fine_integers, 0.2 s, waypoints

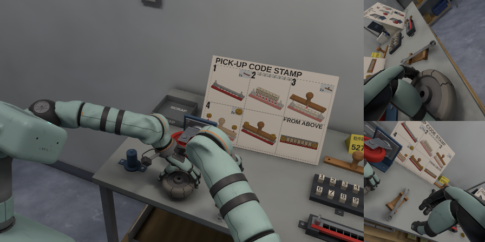R 450 -359 1042, 0 0 -100, 94 -34 0, 25, tips 13 21 105, 18 58 105, 3 58 105. L 534 -199 889, -3 10 -99, -31 94 11, 81, tips 13 16 101, 18 -94 101, 3 -93 104. Base. Camera -156 -493 1682, 74 31 -60, 41 -91 3
45039,-35855,104249,25705,18031,76,2469,1251,2083,10466,1790,5826,10525,320,5798,10530,53396,-19897,88944,4916,-30797,-1640,8060,1307,1584,10056,1754,-9380,10071,333,-9283,10397,0,0,0

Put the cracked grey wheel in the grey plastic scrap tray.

45015,-35848,104261,25702,18030,73,2505,1261,2081,10471,1787,5893,10522,324,5763,10469,53130,-20050,89766,4919,-30797,-1633,8060,1265,107,10404,1728,-8545,10357,432,-8283,10497,7,0,-1
